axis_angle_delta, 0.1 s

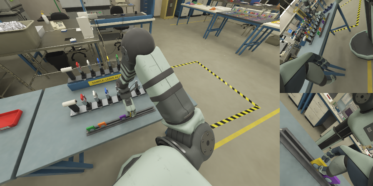R 359 -201 61, -1 0 -100, -95 33 1, 19, tips 13 24 105, 20 55 106, 6 56 105, -8 34 55. L 197 483 158, -8 9 -99, -61 79 12, 30, tips 13 -18 104, 17 -60 105, 3 -60 105, -11 -61 103. Base. Head -41 50. Camera 111 -48 602, 48 -42 -77, -66 -75 0

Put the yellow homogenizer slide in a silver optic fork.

right position: 0.1 0.0 -0.9; rotation: 0.05 -1.00 -0.04 0.1; gripper: 1.5; thumb: 0.0 0.4 -0.1; index: 0.0 -0.2 -0.1; middle: 0.0 -0.2 -0.1; ring: 0.0 0.0 0.0
left position: 0.0 0.0 0.0; gripper: 2.9; thumb: -0.1 0.0 0.0; index: 0.0 0.0 0.0; middle: 0.0 0.0 0.0; ring: 0.0 0.0 0.0
base: 0.0 0.0 0.0
